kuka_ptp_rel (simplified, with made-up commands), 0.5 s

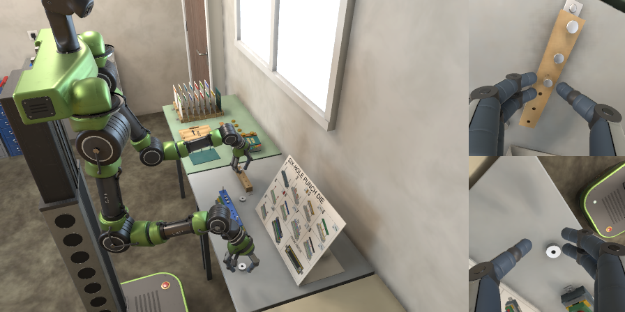R joints 19 -12 119 -9 -67 -167, 422 -357 892, 0 0 -100, -85 52 0, 38, tips 0 -28 145, 12 27 146, -12 27 146. L joints -5 15 87 -14 -64 -158, 622 201 881, 0 0 -100, 96 27 0, 24, tips 0 21 146, 12 -21 146, -12 -20 147. Torso joints 688. Base. Camera 167 -1119 1935, 25 78 -57, 95 -32 -2

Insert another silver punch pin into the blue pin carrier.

R: GRIP(38.3)
L: PTP_REL {A1 -0.03, A2 0.00, A3 -0.25, A4 -0.05, A5 0.24, A6 0.10}
L: GRIP(20.3)
L: SET_thumb({thumb_x 0.0, thumb_y -1.8, thumb_z 0.9})
L: SET_index({index_x 0.0, index_y 4.4, index_z -1.1})
L: SET_middle({middle_x 0.0, middle_y -2.0, middle_z -0.1})
